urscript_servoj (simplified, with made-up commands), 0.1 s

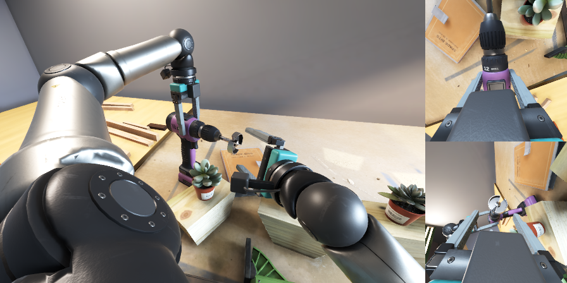R joints 55 -6 -72 105 -155 47 -44, 306 341 239, 27 93 -24, -33 -15 -93, 80. L joints 43 99 -32 79 98 -102 -81, 264 557 218, 2 -6 -100, -91 -41 0, 59. Torso joints 385. Camera 56 77 477, 44 73 -52, 86 -52 0
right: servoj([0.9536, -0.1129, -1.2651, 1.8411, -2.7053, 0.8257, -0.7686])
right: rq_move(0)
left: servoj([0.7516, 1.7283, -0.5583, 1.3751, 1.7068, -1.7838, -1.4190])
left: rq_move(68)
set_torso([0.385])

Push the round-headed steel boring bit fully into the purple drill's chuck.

right: servoj([0.9801, 0.0168, -1.2134, 2.0221, -2.6305, 0.8966, -0.7569])
left: servoj([0.7564, 1.7616, -0.5944, 1.4016, 1.7356, -1.7403, -1.2813])
left: rq_move(99)
